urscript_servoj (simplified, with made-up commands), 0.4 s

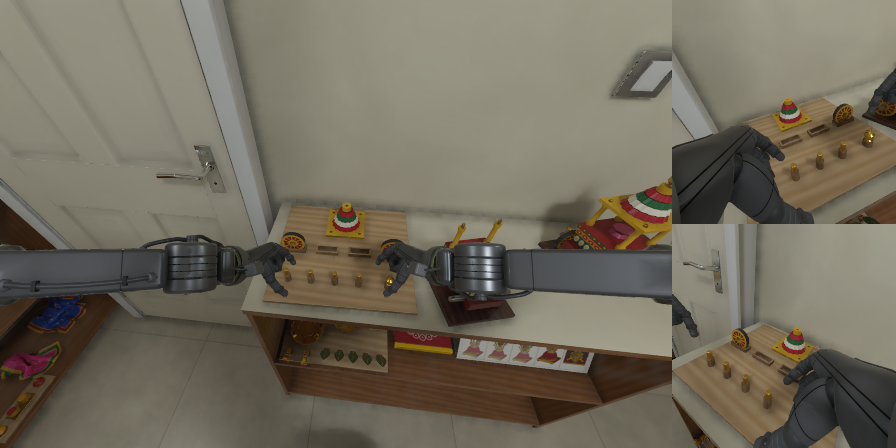R joints 92 58 -116 129 -145 37 -77, 450 -96 137, -6 50 -86, 99 11 -1, 42, tips 13 2 105, 12 77 106, 6 36 62, -9 34 55, -18 33 50. L joints 92 59 -115 129 36 -38 102, 448 98 139, -6 -49 -87, -99 10 0, 42, tips 12 -2 105, 12 -77 106, 5 -36 62, -9 -34 55, -18 -33 50. Torso joints 752. Base. Head 0 45. Camera 134 0 604, 70 0 -71, 0 -100 0
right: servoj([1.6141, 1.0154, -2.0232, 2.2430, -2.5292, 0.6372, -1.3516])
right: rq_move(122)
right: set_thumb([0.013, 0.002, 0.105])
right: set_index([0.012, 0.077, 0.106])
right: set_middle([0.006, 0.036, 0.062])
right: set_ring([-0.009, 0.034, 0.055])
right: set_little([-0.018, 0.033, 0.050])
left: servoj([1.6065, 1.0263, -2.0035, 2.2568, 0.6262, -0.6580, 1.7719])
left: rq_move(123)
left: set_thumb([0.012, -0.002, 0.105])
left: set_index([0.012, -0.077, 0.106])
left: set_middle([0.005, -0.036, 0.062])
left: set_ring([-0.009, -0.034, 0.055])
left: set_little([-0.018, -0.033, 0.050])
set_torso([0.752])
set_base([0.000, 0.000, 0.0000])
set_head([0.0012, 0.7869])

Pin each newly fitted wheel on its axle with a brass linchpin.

right: servoj([1.5120, 0.8755, -2.0148, 1.9462, -2.5230, 0.4851, -1.4000])
right: rq_move(195)
right: set_thumb([0.013, 0.018, 0.105])
right: set_index([0.012, 0.060, 0.105])
right: set_little([-0.017, 0.033, 0.050])
left: servoj([1.5764, 0.9075, -2.0409, 1.9525, 0.7218, -0.4650, 1.6581])
left: rq_move(197)
left: set_thumb([0.012, -0.019, 0.104])
left: set_index([0.012, -0.061, 0.106])
set_base([0.000, 0.000, 0.0003])
